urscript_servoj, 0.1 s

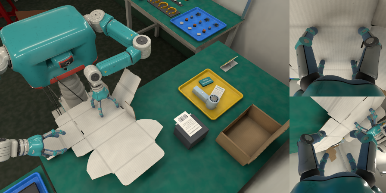R joints 57 54 -25 87 109 -76 -66, 556 -201 122, 12 80 -59, -22 60 77, 79, tips 0 -46 123, 46 0 123, 0 47 123, -46 0 123. L joints 88 38 -73 114 72 -90 52, 434 67 13, 25 0 -97, -71 68 -18, 119, tips 0 67 123, 67 0 123, 0 -66 123, -67 0 123. Torso joints 263. Base. Camera 1050 -123 941, -47 35 -81, 59 81 0
servoj([0.9998, 0.9487, -0.4382, 1.5149, 1.9056, -1.3257, -1.1514]) # right
rq_move(94) # right
set_thumb([0.000, -0.046, 0.123]) # right
set_index([0.046, 0.000, 0.123]) # right
set_middle([0.000, 0.047, 0.123]) # right
set_ring([-0.046, 0.000, 0.123]) # right
servoj([1.5396, 0.6546, -1.2820, 1.9869, 1.2538, -1.5668, 0.9013]) # left
rq_move(14) # left
set_thumb([0.000, 0.067, 0.123]) # left
set_index([0.067, 0.000, 0.123]) # left
set_middle([0.000, -0.066, 0.123]) # left
set_ring([-0.067, 0.000, 0.123]) # left
set_torso([0.263])
set_base([0.000, 0.000, 0.0000])

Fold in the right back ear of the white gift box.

servoj([1.0011, 0.9443, -0.4409, 1.5087, 1.9030, -1.3251, -1.1548]) # right
set_index([0.047, 0.000, 0.123]) # right
servoj([1.5308, 0.6488, -1.2945, 1.9737, 1.2439, -1.5598, 0.8941]) # left
rq_move(16) # left
set_thumb([0.000, 0.066, 0.124]) # left
set_index([0.066, 0.000, 0.123]) # left
set_ring([-0.065, 0.000, 0.124]) # left
set_base([0.000, 0.000, 0.0001])
